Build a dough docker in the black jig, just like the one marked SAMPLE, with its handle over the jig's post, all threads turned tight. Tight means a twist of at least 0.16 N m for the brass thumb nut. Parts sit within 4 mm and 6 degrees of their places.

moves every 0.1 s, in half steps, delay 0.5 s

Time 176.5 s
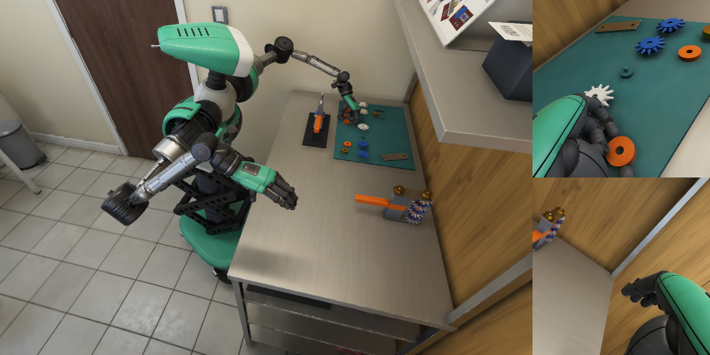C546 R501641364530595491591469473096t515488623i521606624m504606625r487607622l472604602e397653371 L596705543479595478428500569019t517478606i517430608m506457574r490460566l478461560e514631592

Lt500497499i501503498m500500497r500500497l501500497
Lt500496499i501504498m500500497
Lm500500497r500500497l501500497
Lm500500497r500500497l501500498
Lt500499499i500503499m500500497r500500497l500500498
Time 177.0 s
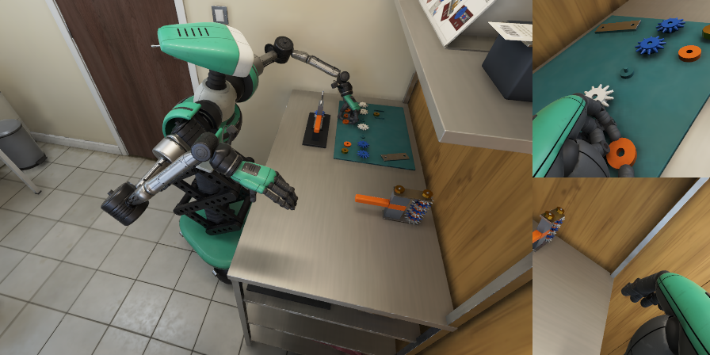C546 R501641364530595491591469473096t515488623i521606624m504606625r487607622l472604602e397653371 L596705543479595478428500569017t517477606i517434608m506457574r490460566l479461559e514631592

Lm500500497r500499498l500499498
L498498501l500499499
L493486503l500499500
L484470508t499499500m500500501
L467450514
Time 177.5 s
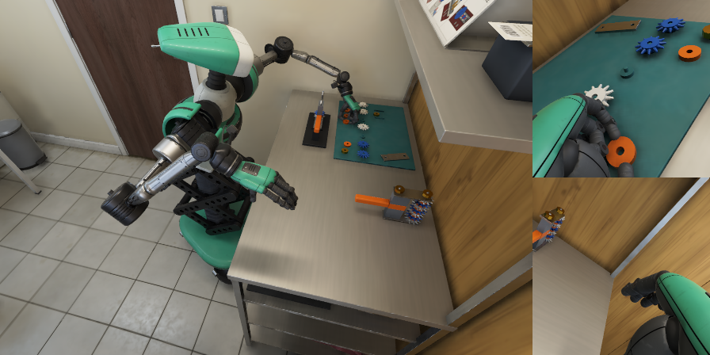C546 R501641364530595491591469473096t515488623i521606624m504606625r487607622l472604602e397653371 L596705543479595478428500569015t517475606i518433607m506456569r490460561l479461555e514631592

L450436520
L444424523500498500500
L445416524501494502500
L449408523501486502500i500504499
L454404520499482503500t500498499i501504499m500500499r499499499
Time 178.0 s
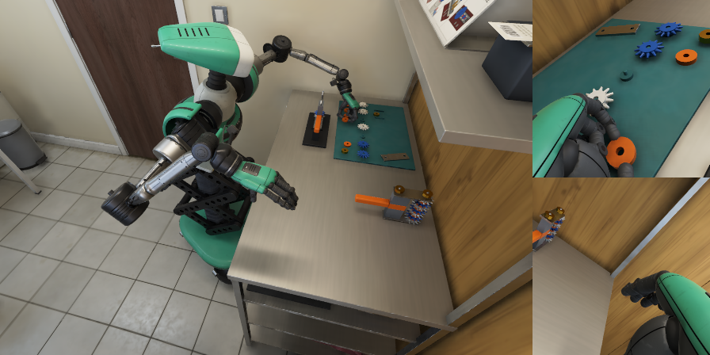C546 R501641364530595491591469473096t515488623i521606624m504606625r487607622l472604602e397653371 L593699545479595478428500569015t517475607i517434607m506456568r490459560l479460554e510630596

L456402519499478503500i501505499m500499498l500500499
L457404521501478502500r500499498l500499498
L453414523501478502500t500498498m500499498r500499498
L450434524501480502500
L454474520501486502500
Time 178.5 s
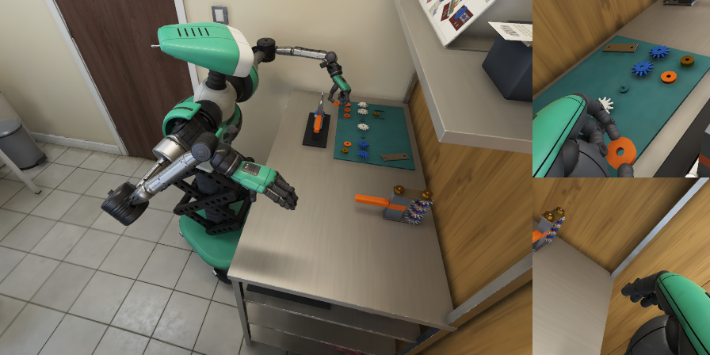C546 R501641364530595491591469473096t515488623i521606624m504606625r487607622l472604602e397653371 L580677550481595476422501562015t517475607i517434608m506456568r490459560l479460554e492639607

L465508515
L482516509
Lt500499499i500504498
Li500503499m500501501r500500501l500501501
Lm500501502r500501502
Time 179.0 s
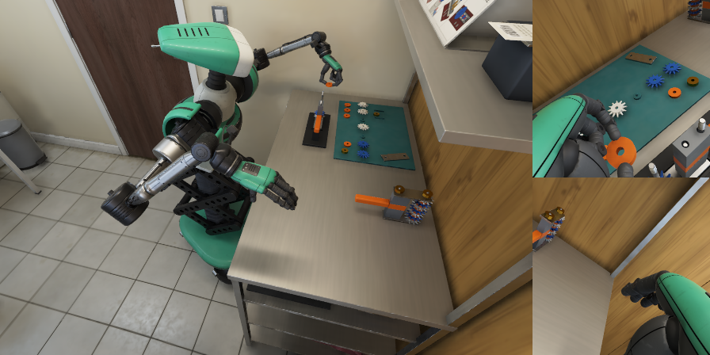C546 R501641364530595491591469473096t515488623i521606624m504606625r487607622l472604602e397653371 L568659555486595473412501547015t517475606i518434608m506455565r490458558l478459553e484652609

L496500497l501501502
L493504486500500504500
L489508472501500506500
L489510472500500504500
L493512481499500503500e495496503
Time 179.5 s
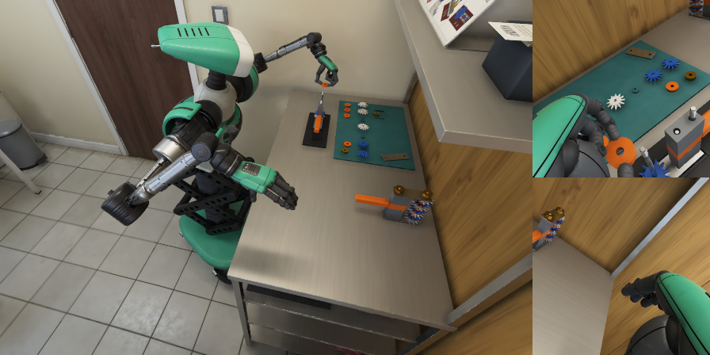C546 R501641364530595491591469473096t515488623i521606624m504606625r487607622l472604602e397653371 L566661556486595473411500547015t517475606i517434608m506456566r490458559l478459553e482655609

L497512493
L499512498
L500514500
L500514500
L500508500
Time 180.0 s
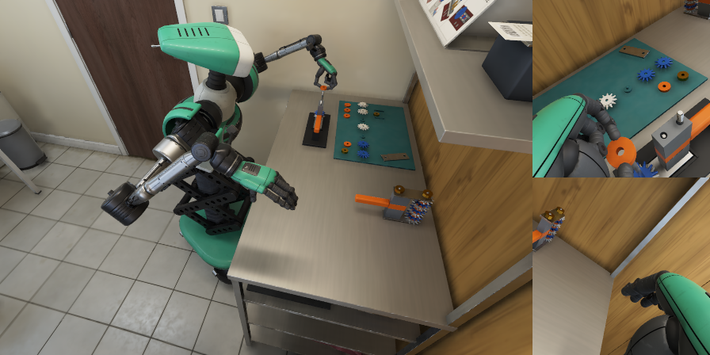C546 R501641364530595491591469473096t515488623i521606624m504606625r487607622l472604602e397653371 L564663551482595473412497547015t517475606i517433608m506456567r490459560l479460555e482654609

hold
hold
L498520501
L498544501
L501568502
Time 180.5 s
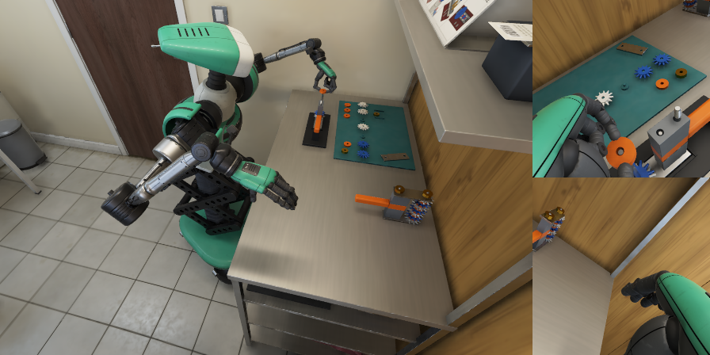C546 R501641364530595491591469473096t515488623i521606624m504606625r487607622l472604602e397653371 L563667551482594472412497547015t517475606i517433608m506456567r490459560l479460555e481655609

L501582502
L501586502
L500582500e475520499
L500562500e482510500
L499540503
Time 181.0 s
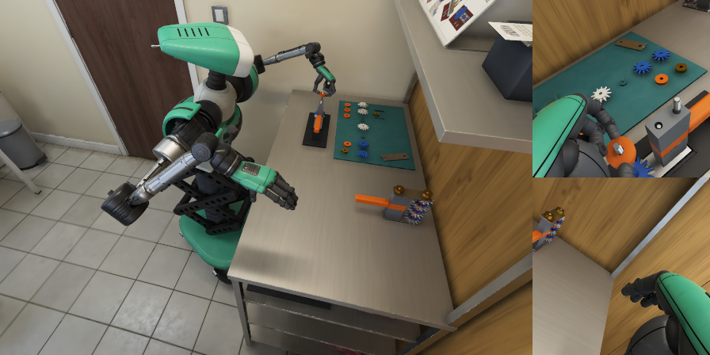C546 R501641364530595491591469473096t515488623i521606624m504606625r487607622l472604602e397653371 L563675551482594472412497547015t517475606i517433608m506456567r490459560l479460555e479659609

L501520502
hold
L500500500
hold
Lt499500500i501504499m500500501
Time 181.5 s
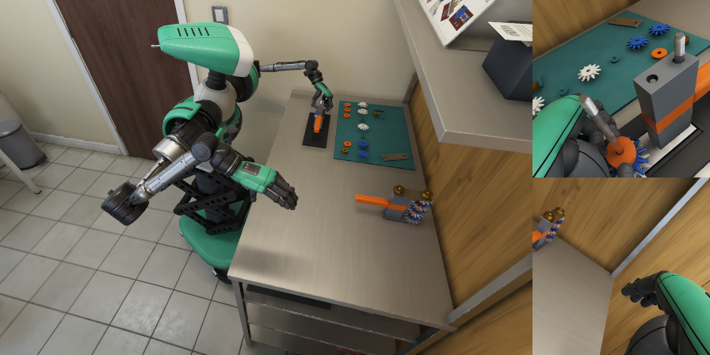C546 R501641364530595491591469473096t515488623i521606624m504606625r487607622l472604602e397653371 L563693551482594472412497547015t517475606i517433608m506456567r490459560l479460555e474663608

Lt500502504i500500505r500500501
Lt502510513i498487515m500500503
Lt497522517i497470516m500500504r500500502l500500502
Lt498530512i498462510m500500505r500501504l500501503
Lt498526504i500474501m500500504r500501505l500501504
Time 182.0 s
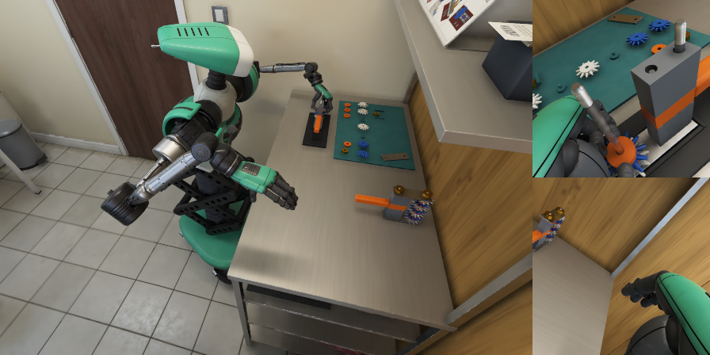C546 R501641364530595491591469473096t515488623i521606624m504606625r487607622l472604602e397653371 L563694551482594473412497547015t517475606i517433608m506456567r490459560l479460555e474663608

Lr500501503
Lt499506499i500498499r500500502
hold
hold
Lt500501500i500497499
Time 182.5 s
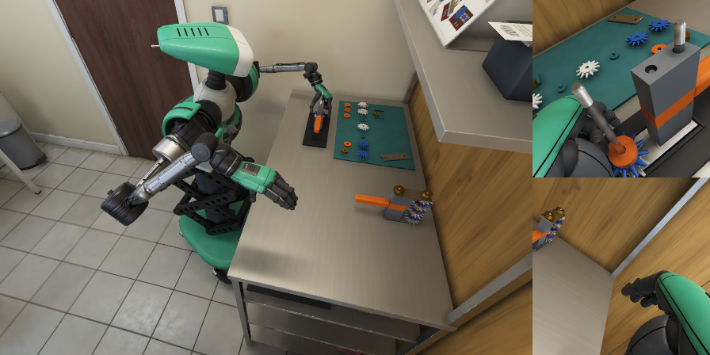C546 R501641364530595491591469473096t515488623i521606624m504606625r487607622l472604602e397653371 L563694552482594473412497547064t516506624i515396624m506456573r490460564l479461558e474663608

hold
hold
L498482501
L501460502500498500500t500496501i500503501
L513440509500492500500t500490501i500509501
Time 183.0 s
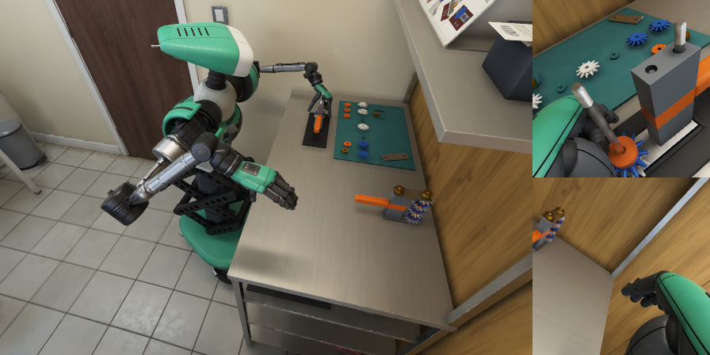C546 R501641364530595491591469473096t515488623i521606624m504606625r487607622l472604602e397653371 L563694552482594473412497547070t515512623i515398625m506456574r490460566l479461559e474663608

L530432516498486501500t500486501i500512501
L550452529496476502500t500488501i500509500
L565480538496468500500i500505499
L572500543496464500500t500497499i500500499
L574506542496464500500t500498498i500502499
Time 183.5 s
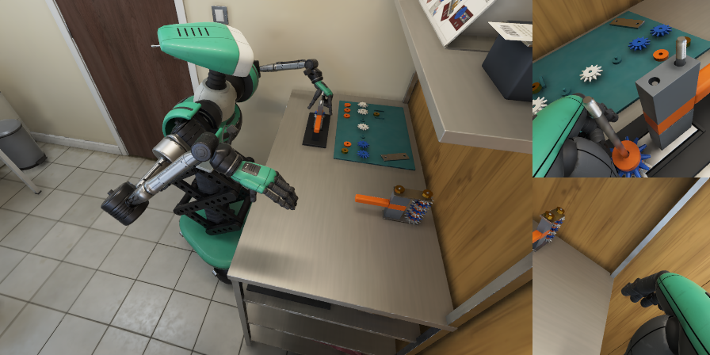C546 R501641364530595491591469473096t515488623i521606624m504606625r487607622l472604602e397653371 L564687552483594472411497545066t515509624i515400626m506456574r490460566l479461559e476662608

L574510542497464499500t500502500i500505500r500500499
L572512543497462499500t500501500i500501500r499500500
L571512541497462499500t500499500r499500500
L573512540497462499500r500500501
L574512542497464499500
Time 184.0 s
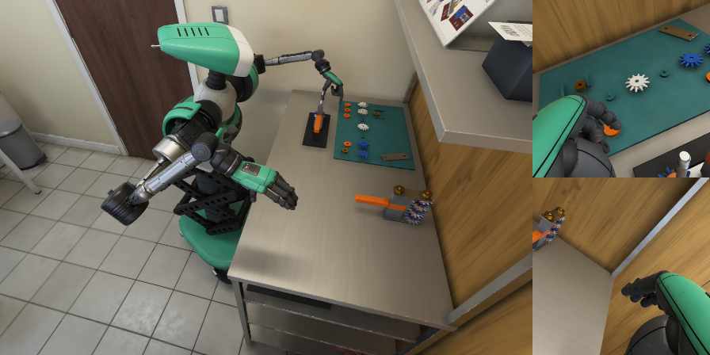C546 R501641364530595491591469473096t515488623i521606624m504606625r487607622l472604602e397653371 L581681562491593465402498519047t515496625i515410625m506456574r490460566l479461559e482654609

L574512542496464497500
L573512540496462497500e546442480
L573512540496462497500e553450472
L570512539497464499500
L565510538499466498500
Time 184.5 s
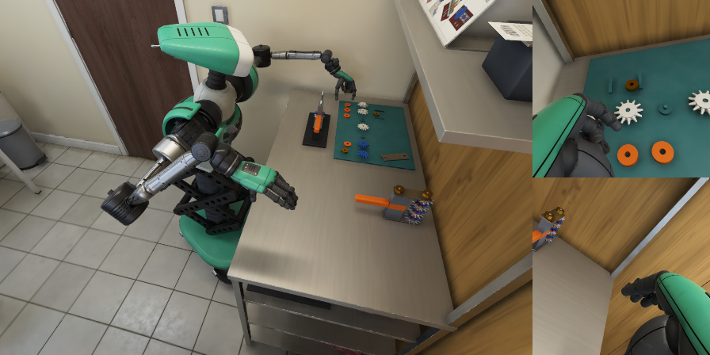C546 R501641364530595491591469473096t515488623i521606624m504606625r487607622l472604602e397653371 L600684573503592462401498487046t515495625i515412625m506456574r490460566l479461559e491642608

L550510529499472498500
L536508520499480498500
L519504511
hold
hold
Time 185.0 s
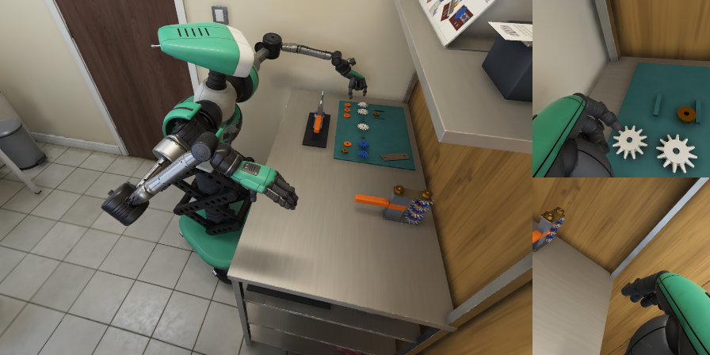C546 R501641364530595491591469473096t515488623i521606624m504606625r487607622l472604602e397653371 L619686583517591462410499456046t515495625i515411625m506456574r490460567l479461559e504628600

L500500500
hold
hold
L505518493500498500500
L509534487500496500500
L510542484500496500500
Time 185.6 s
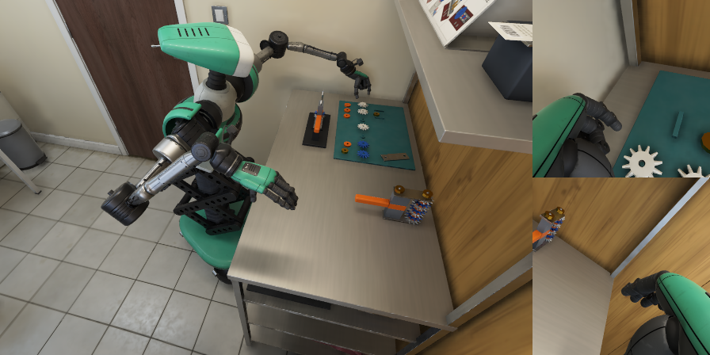C546 R501641364530595491591469473096t515488623i521606624m504606625r487607622l472604602e397653371 L624687586521591464414500449046t515495625i515411625m506456574r490460567l479461559e508627596

L509540487
L505536493500498500500
L502530499
L500516500
hold
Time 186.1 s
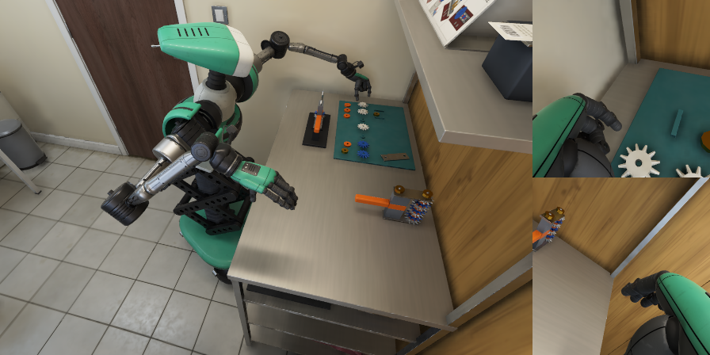C546 R501641364530595491591469473096t515488623i521606624m504606625r487607622l472604602e397653371 L625691584522591464415499447046t515495625i515411625m506456574r490460567l479461559e511627594

hold
L498500501t500499500i500503500
Lt500497500i500505500
hold
Lt500497500i500505500
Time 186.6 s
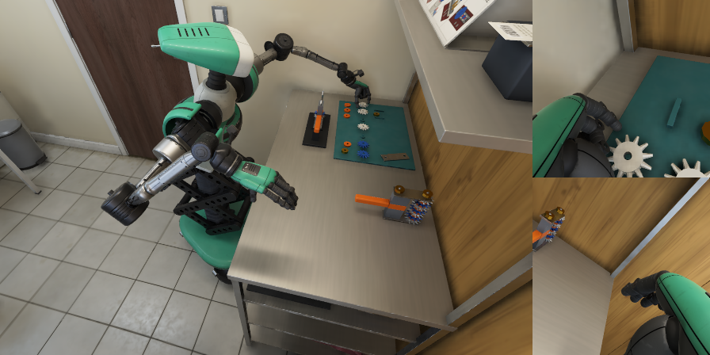C546 R501641364530595491591469473096t515488623i521606624m504606625r487607622l472604602e397653371 L626699583522591464415499447046t515495625i515411625m506456574r490460567l479461559e514628592

Lt500497500i500505500
Li500505500
Lt500497500i500505500
Lt500497500i500505500
Lt500497500i500505500
Lt500496500i500505500
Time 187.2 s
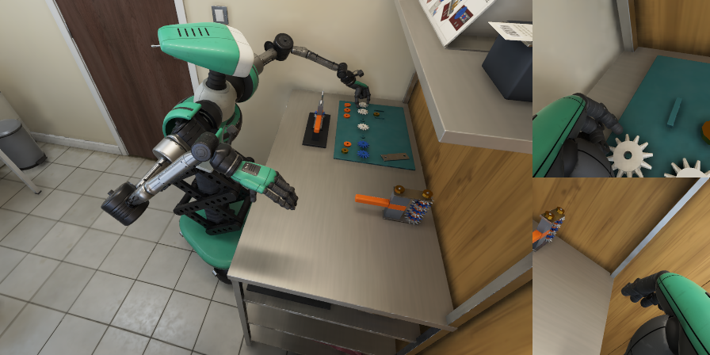C546 R501641364530595491591469473096t515488623i521606624m504606625r487607622l472604602e397653371 L626699583522591464415500447038t515491625i515419625m506456574r490460567l479461559e514628592

Lt500496500i500505500
Lt500498500i500503500r500500499
Lt500494499i500506499m500500498r500500497l500500499
Lt500492499i501508498m500500497l501500497
Lt500491499i501510498m500500497r500500497
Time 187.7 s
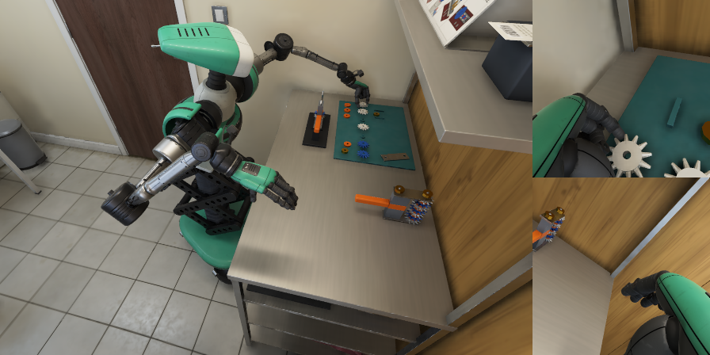C546 R501641364530595491591469473096t515488623i521606624m504606625r487607622l472604602e397653371 L626699583522591464415500447031t515487625i515426626m506456574r490460567l479461559e514628592

Li501508499m500500497r500500497l501499497
Lt500491499m500500497r500500497
Lm500500497r500500497l500500498
Li501509498m500500497r500500497l500500498
L499498498
L496486497m500500497r500499498l500499498
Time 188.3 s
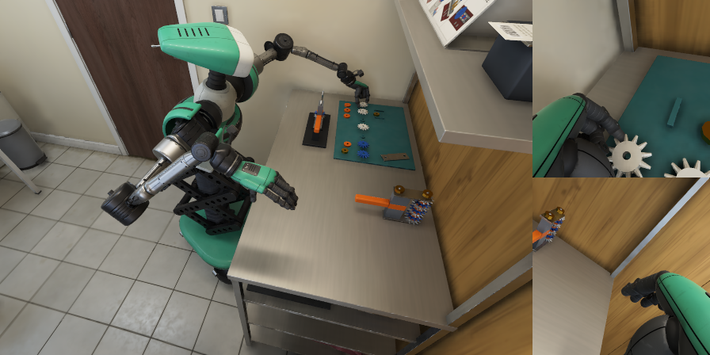C546 R501641364530595491591469473096t515488623i521606624m504606625r487607622l472604602e397653371 L626699583522591464415500447028t515486624i515428625m506456570r490460563l479461556e514628592

L489472496
L469456491500506500500
L447446481500512500500m500499498r500499499l500499499
L425442474500524500500
L413440467499534498500
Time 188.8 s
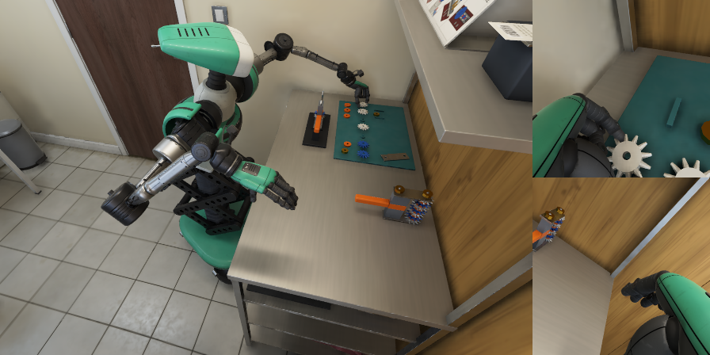C546 R501641364530595491591469473096t515488623i521606624m504606625r487607622l472604602e397653371 L626698582522591464415499447028t515485624i515429625m506456566r490460559l479460553e513628592

L407442465499540498500r499499499
L407442465500540500500
L406442466500540500500
L405442468500540500500e459578502
L405442468500540500500
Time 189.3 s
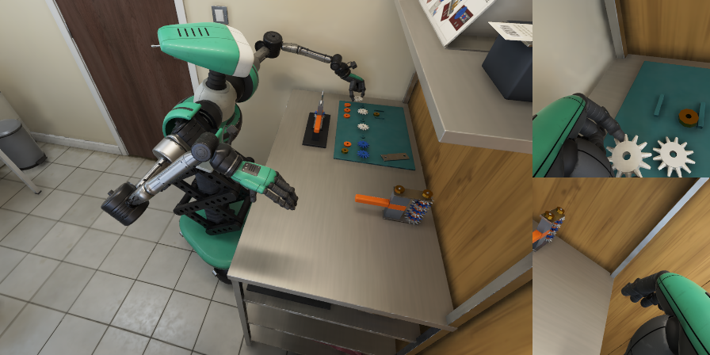C546 R501641364530595491591469473096t515488623i521606624m504606625r487607622l472604602e397653371 L611685578517591462409500459028t515485624i515429625m506455563r490458557l478459552e497633605

L405444468501540502500
L407444469501540502500
L415448470501538502500
L431458476501530502500
L449470482499522503500
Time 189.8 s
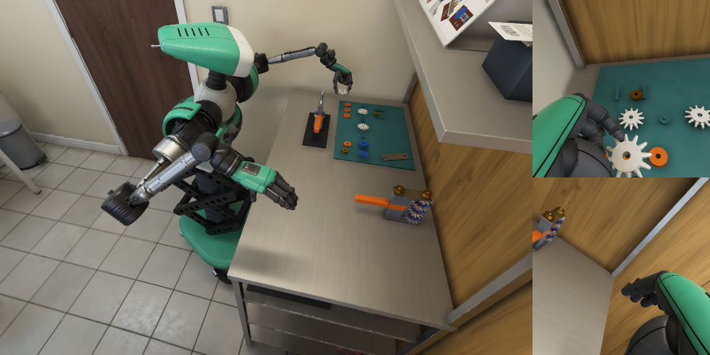C546 R501641364530595491591469473096t515488623i521606624m504606625r487607622l472604602e397653371 L587670568504591458400501492028t515485624i515429625m506455563r490458557l478458551e483657608

L473484491498514501500
L490494498
hold
hold
L498502483502500504500
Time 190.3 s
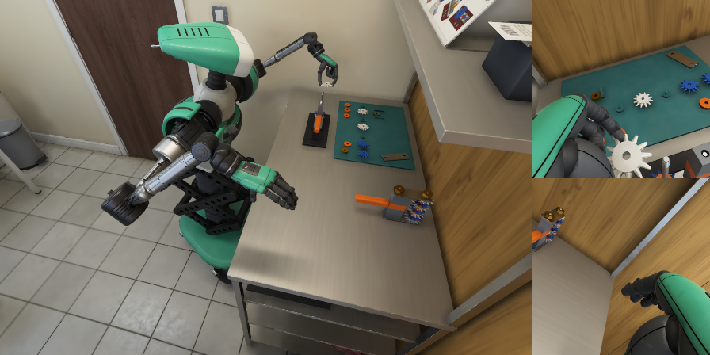C546 R501641364530595491591469473096t515488623i521606624m504606625r487607622l472604602e397653371 L567658561492591459402500520028t515485624i515429625m506455563r490458557l478458551e480663607

L495506467505500506500
L493508459508500507500
L494508461507500505500
L497510475
L497510490501500502500
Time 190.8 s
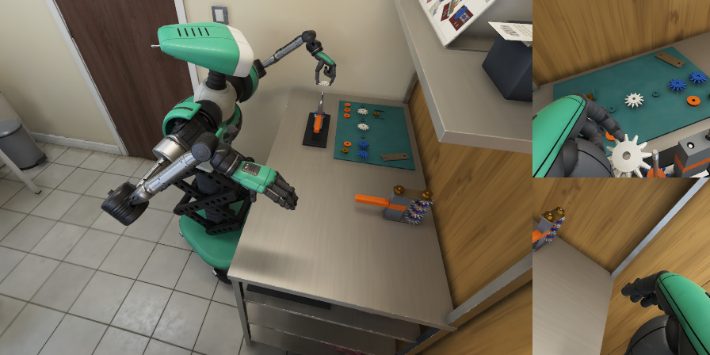C546 R501641364530595491591469473096t515488623i521606624m504606625r487607622l472604602e397653371 L566658560490591459403499522028t515485624i515429625m506455563r490458557l478458551e481663607

L499510498
L500510500
L500512500
L500512500
L500508500
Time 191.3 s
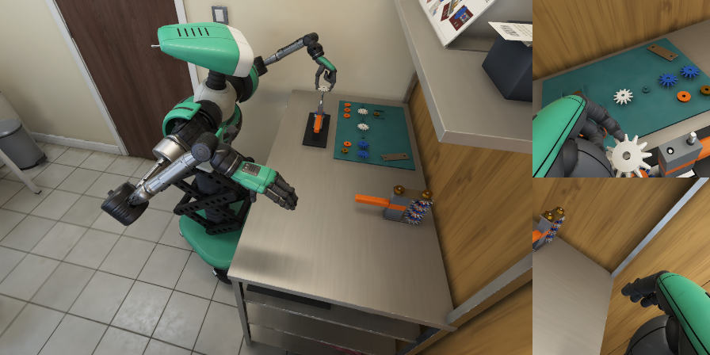C546 R501641364530595491591469473096t515488623i521606624m504606625r487607622l472604602e397653371 L565661552486592463403494522028t515485624i515429625m506455563r490458557l478458551e482660608

hold
hold
hold
L500518500
L498538501
